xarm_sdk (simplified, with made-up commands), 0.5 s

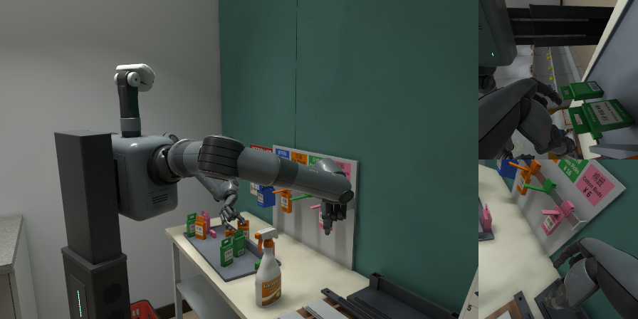R 396 -543 262, -1 0 -100, 99 17 -1, 28, tips 17 16 123, 26 76 125, 6 44 75, -13 40 67. L 450 -99 141, -8 -81 -59, 99 -1 -13, 43, tips 17 -6 124, 27 -87 125, 6 -44 75, -13 -40 67. Base. Camera -526 -975 667, 74 65 -18, 66 -75 -2
right.set_servo_cartesian([396.4, -543.2, 261.9, -179.7, 0.2, 99.8])
right.set_gripper_position(246)
right.move_thumb(16.7, 15.8, 123.4)
right.move_index(26.2, 76.4, 124.5)
right.move_middle(5.6, 43.8, 74.6)
right.move_ring(-13.1, 40.1, 66.6)
left.set_servo_cartesian([449.6, -99.3, 141.4, -167.5, 53.0, 99.8])
left.set_gripper_position(378)
left.move_thumb(16.8, -6.1, 123.7)
left.move_index(27.2, -86.6, 125.3)
left.move_middle(5.6, -43.9, 74.9)
left.move_ring(-13.1, -40.1, 66.7)
base.move(0.0, 0.0, 0.0)

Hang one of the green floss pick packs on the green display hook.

right.set_servo_cartesian([396.5, -542.8, 262.1, -179.7, 0.1, 99.8])
right.set_gripper_position(252)
right.move_thumb(16.3, 16.4, 123.4)
right.move_index(26.1, 77.1, 124.5)
right.move_middle(5.6, 43.9, 74.3)
right.move_ring(-13.1, 40.1, 66.7)
left.set_servo_cartesian([449.6, -99.8, 102.7, -167.2, 53.0, 100.6])
left.set_gripper_position(368)
left.move_thumb(16.8, -7.1, 123.7)
left.move_index(27.2, -85.6, 125.3)
left.move_middle(5.6, -43.9, 75.0)
left.move_ring(-13.1, -40.1, 66.8)
base.move(-0.1, 0.0, 0.0)
